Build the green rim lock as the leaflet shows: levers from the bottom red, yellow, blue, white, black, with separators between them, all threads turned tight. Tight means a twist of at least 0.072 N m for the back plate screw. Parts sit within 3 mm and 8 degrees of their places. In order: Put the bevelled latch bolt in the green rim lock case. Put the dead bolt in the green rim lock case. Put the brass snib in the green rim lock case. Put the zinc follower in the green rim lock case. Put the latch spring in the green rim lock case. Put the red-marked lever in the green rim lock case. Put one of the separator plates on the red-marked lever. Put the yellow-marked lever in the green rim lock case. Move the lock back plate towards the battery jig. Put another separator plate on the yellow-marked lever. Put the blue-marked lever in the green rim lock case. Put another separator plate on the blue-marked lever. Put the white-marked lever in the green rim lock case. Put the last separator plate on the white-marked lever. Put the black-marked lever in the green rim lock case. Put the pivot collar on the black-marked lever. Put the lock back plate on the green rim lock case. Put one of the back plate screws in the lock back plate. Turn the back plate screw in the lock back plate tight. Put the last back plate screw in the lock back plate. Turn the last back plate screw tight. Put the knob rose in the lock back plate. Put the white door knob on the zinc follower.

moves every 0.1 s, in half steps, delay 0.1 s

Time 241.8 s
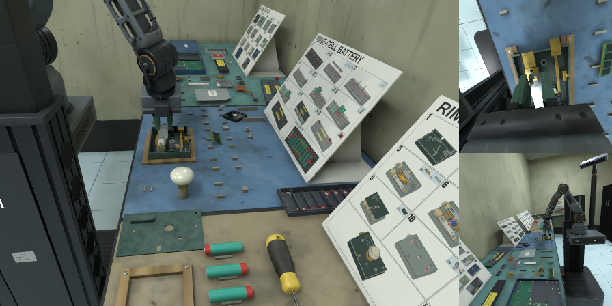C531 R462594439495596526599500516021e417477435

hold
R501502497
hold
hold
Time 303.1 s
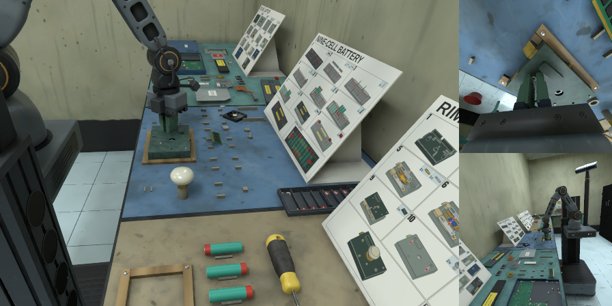C531 R464600446501600500581499442008e423480421

R492498510500608500500
R495500511500608500500
R497500509503608501500
R498498511503610501500
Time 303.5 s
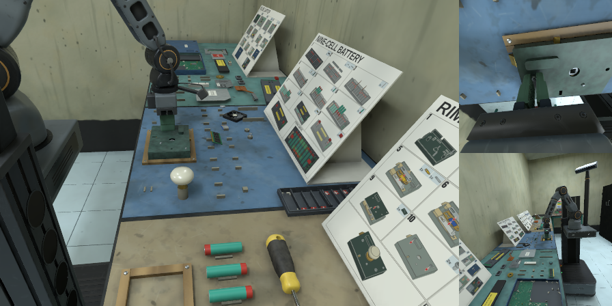C531 R463600448501600499512499401008e422480422

R501498512500608500500
R504498509500608500500
R507498510500608500500
R508498509500608500500
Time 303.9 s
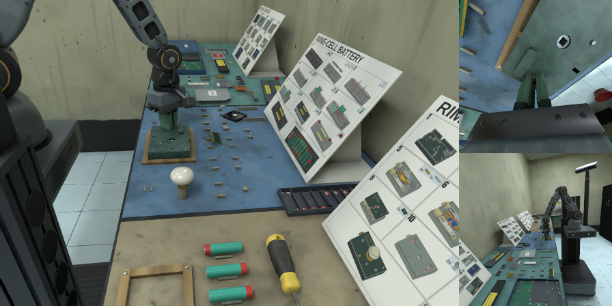C531 R463600450500600499435499424008e423481423

R509498506501600497500
R505498504501562497500
hold
R501498502500502500500
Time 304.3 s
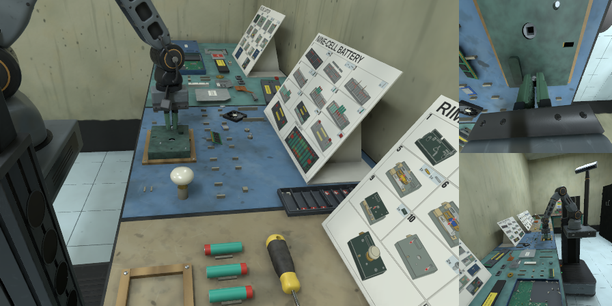C531 R465600451500600499404500473008e424481424

hold
R501498502500500500510
R501498502500500500505
hold
hold
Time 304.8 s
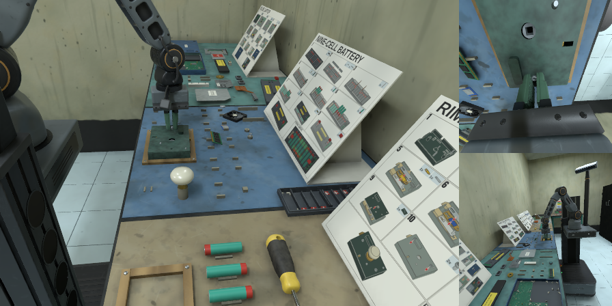C531 R465599451500600499403500474013e424481424

R501500502
hold
R497500499500492500500
R495500496500452500500
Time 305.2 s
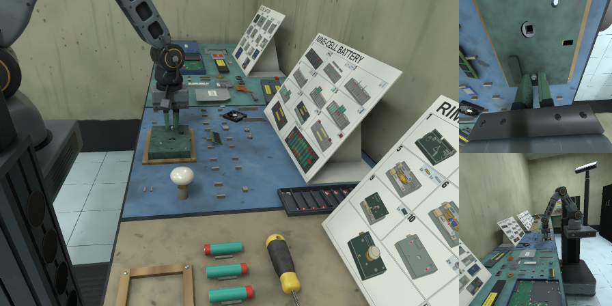C531 R465599451500600499403500474013e424481424

R489500495500412500500
R488500493500394500500
R492500491500392500500
R495500489501392502500
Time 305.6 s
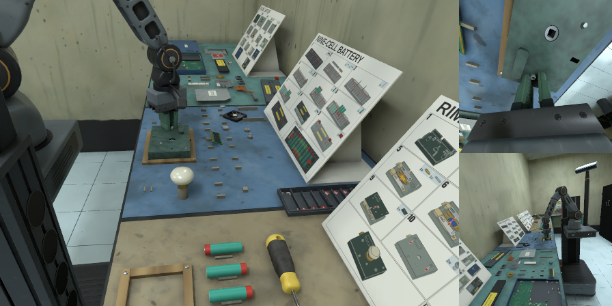C531 R463599450501600499432500427013e422481423

R498500489501392502500
R500500490500392500500
R502500489500392500500
R504500488500390500500
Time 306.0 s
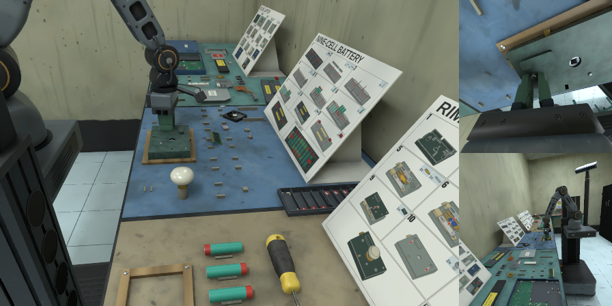C531 R462599448501600500508500400013e422480422

R505500489500390500500
R507500493500392500500
R509500496500392500500
R512500497500392500500
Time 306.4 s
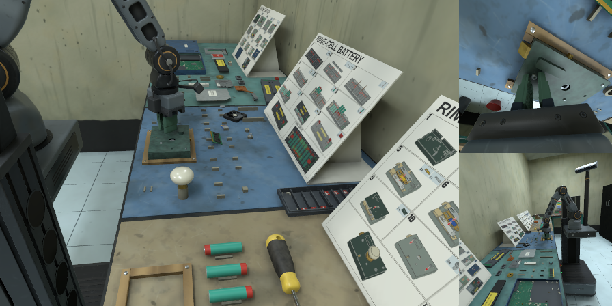C531 R464600446500600501580500440013e423480421

R512500497500398500487
R507500500499438498500
R503500501499480498500
hold
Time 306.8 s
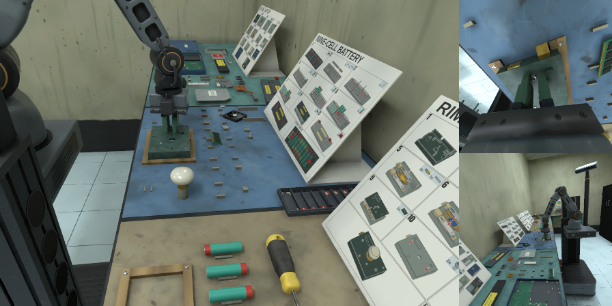C531 R466600445500600501600500503012e424480420

hold
hold
R497500499500508500500
R496500501500546500500
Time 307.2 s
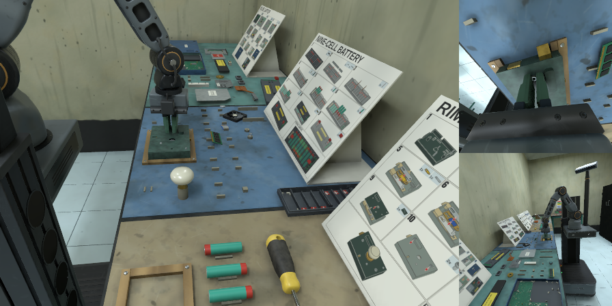C531 R466600445501600501600499504008e424480420

R491500501500588500500
R489500502500606500500
R489500505500608500500
R491498508500608500500
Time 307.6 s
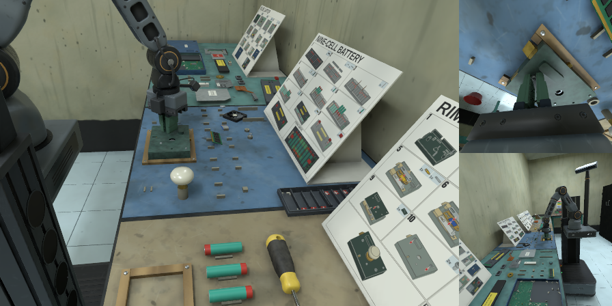C531 R464600446501600500581499442008e423480421

R492498510501608502500
R495498511503608501500
R497498509502606499500
R500498510500608500500
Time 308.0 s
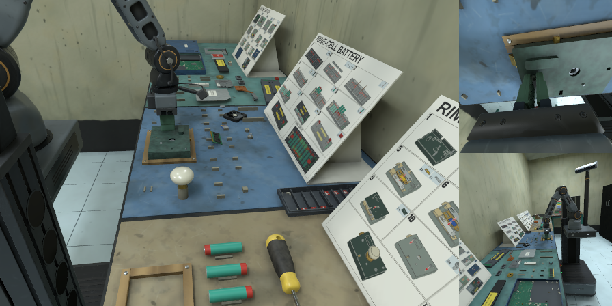C531 R463600448501600499512499401008e422480422

R501498512500610500500
R504498509500608500500
R506498508502608499500
R507498507502606499500
